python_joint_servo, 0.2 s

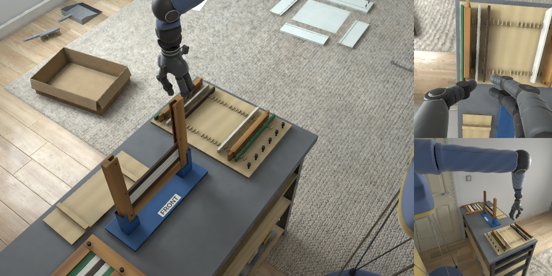R joints 88 21 -125 68 -55 12 -32, 909 -160 157, -1 0 -100, -99 13 1, 26, tips 0 -25 177, 15 23 178, -15 24 178. Torso joints 921. Base. Camera 262 712 1189, 33 -55 -76, -87 -49 -2
arm.servo_j([1.535, 0.363, -2.176, 1.183, -0.957, 0.209, -0.550])
arm.gripper.move(0.026)
arm.move_thumb(0.000, -0.025, 0.177)
arm.move_index(0.015, 0.023, 0.178)
arm.move_middle(-0.015, 0.024, 0.178)
torso.move(0.921)
base.move(0.000, 0.000, 0.000)

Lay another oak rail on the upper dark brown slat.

arm.servo_j([1.503, 0.375, -2.196, 1.100, -0.932, 0.235, -0.621])
